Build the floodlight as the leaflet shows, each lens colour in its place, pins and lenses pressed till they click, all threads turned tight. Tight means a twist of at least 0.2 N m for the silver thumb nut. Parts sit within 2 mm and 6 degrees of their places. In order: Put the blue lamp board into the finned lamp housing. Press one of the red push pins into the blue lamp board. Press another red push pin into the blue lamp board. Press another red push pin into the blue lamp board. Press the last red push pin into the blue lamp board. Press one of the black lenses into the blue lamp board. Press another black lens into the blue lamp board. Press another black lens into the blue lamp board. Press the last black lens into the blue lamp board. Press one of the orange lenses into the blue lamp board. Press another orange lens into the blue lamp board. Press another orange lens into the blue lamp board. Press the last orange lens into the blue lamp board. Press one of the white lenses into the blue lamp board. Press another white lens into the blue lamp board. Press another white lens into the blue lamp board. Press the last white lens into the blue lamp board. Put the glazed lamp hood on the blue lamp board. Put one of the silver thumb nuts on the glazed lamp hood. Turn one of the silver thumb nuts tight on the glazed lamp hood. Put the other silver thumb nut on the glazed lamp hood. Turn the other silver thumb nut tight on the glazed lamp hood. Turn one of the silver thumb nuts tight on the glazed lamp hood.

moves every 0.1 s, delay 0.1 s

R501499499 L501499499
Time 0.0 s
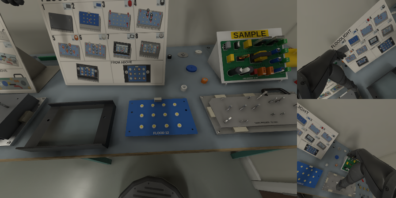C552 R535488293500600500510500599096t515488623i521606624m504606625r487607622l472604602e587491246 L425511310500600500490500401096t515512623i521394624m504394625r487393622l472396602e378518252 E506531

R501496497 L501495498
R501489495501500500500e499491497 L501488496501500500500e503498508
R501479494e500482495 L501479494e504493511
R500472493e499476495 L501472494e505485509
R500470495501500500500e496476497 L501469496501500500500e507480507
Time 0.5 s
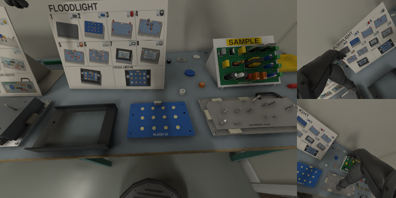C550 R535489295500600501511499599096t515488623i521606624m504606625r487607622l472604602e587494248 L426512313500600501490501401096t515512623i521394624m504394625r487393622l472396602e379523259 E506531

R501473499e496478498 L501472499e507481506
R502475501e496478497 L501475501e506481504
R501478501e498479497 L501478501e505481502
R501479500e499479496 L501479500e504481500
R501479500e499479496 L501479499e505481500
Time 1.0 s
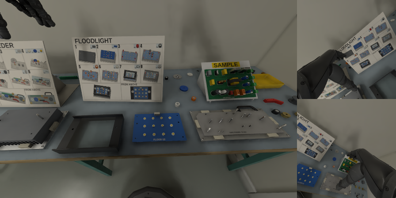C545 R536493306500600502511498599096t515488623i521606624m504606625r487607622l472604602e587500258 L427516324501600501489502401096t515512623i521394624m504394625r487393622l472396602e384530273 E506531

R502480500e498479496 L501479500e506482501
R502481501e498481497 L501480500e506484502
R501483502499500500500e498482498 L501482501499500500500e506485503
R501484502e499482499 L502484502e505484501
R501489502e502486500 L502489502e501487498
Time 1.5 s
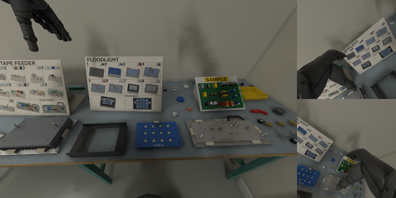C541 R537498317500600500511500599096t515488623i521606624m504606625r487607622l472604602e587504265 L428521334501600501489501401096t515512623i521394624m504394625r487393622l472396602e387536283 E506531

R502496502 L501497501500500501500
R502500501
L501500500
L501497499500500500500
hold
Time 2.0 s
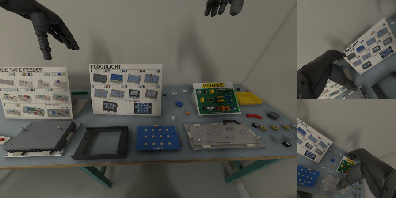C540 R538502321500600500511500599096t515488623i521606624m504606625r487607622l472604602e588506268 L429526339500600500489500401096t515512623i521394624m504394625r487393622l472396602e388538285 E506531

hold
L501497498 E509498
E531494
E564488
E598482
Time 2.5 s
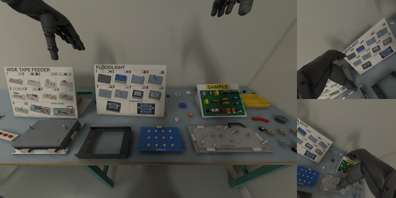C539 R544502318500600501517499599096t515488623i521606624m504606625r487607622l472604602e590506263 L436525342500600500483500401096t515512623i521394624m504394625r487393622l472396602e392538292 E510530

E625478
E641475
R500499498500500501500 E644474
E633476
E609480
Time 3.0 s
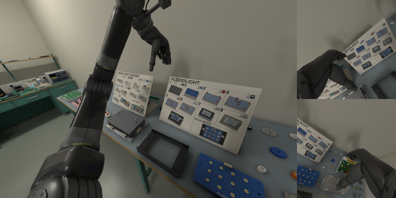C529 R589506272500600500574500567096t515488623i521606624m504606625r487607622l472604602e592509199 L519529357500600500426500433096t515512623i521394624m504394625r487393622l472396602e454542344 E548523

E575486
hold
hold
hold
hold
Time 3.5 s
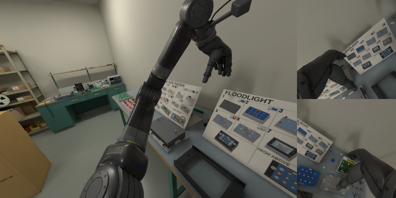C523 R598508240500600500592500540096t515488623i521606624m504606625r487607622l472604602e577512171 L560531344500600500408500460096t515512623i521394624m504394625r487393622l472396602e494544353 E567520

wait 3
E492503
E471510
E440521
E406533
E377543
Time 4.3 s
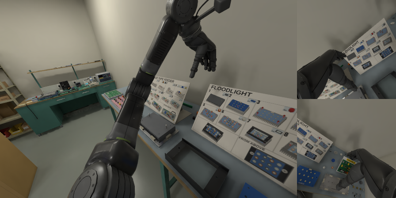C527 R596507254500600500586500552096t515488623i521606624m504606625r487607622l472604602e584510182 L543530351500600500415500448096t515512623i521394624m504394625r487393622l472396602e477543351 E559523

E358550
E353552
E361549
E382541
E413530
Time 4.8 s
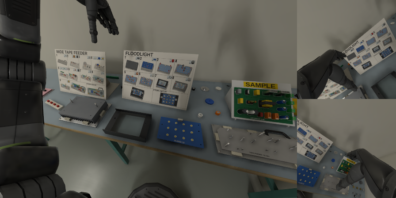C545 R556500312500600500530500595096t515488623i521606624m504606625r487607622l472604602e594503251 L452523351500600500470500405096t515512623i521394624m504394625r487393622l472396602e402536307 E518537

hold
hold
hold
hold
hold
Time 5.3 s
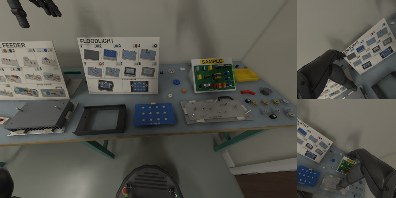C550 R535498323500600500508500600096t515488623i521606624m504606625r487607622l472604602e586502272 L425521337500600500492500400096t515512623i521394624m504394625r487393622l472396602e386534283 E504542

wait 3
Rr500497501
Ri501500500m501500500r500476499l501488505
Ri502500500m502500500r501442481l505457504
Ri502500500r502440455l507437480
Rr502462451l505450456
Rr501489468l503478458
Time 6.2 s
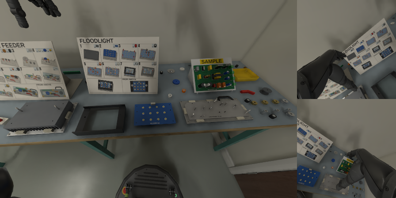C550 R535498323500600500507500600096t515488623i523605624m506606625r488550603l476560605e586502272 L425521337500600500493500400096t515512623i521394624m504394625r487393622l472396602e386534283 E504542

hold
Rr501500497l500502493
R500502499t500503501i500493501m500496500r501501495l500501496
R497512499t500509501i500488501m500491500e505503500
R493525500499499500500t500511501i501486501m500488500e510504497
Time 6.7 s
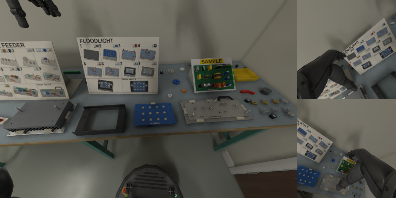C550 R535498323500600500507500600096t515488623i523604625m506606625r490540569l478539562e586502272 L425521337500600500493500400096t515512623i521394624m504394625r487393622l472396602e386534283 E504542

R489537501t500511500i501488500m500488500e513502494
R487545501499498500500t500512500i500489500m500488500e513502494
R485549501499498500500t500512500i500489500m500488500e511508501
R485550502498498501500t500514500i500489500m501488500e507514509
R484552502t500512500i500488500m501488500
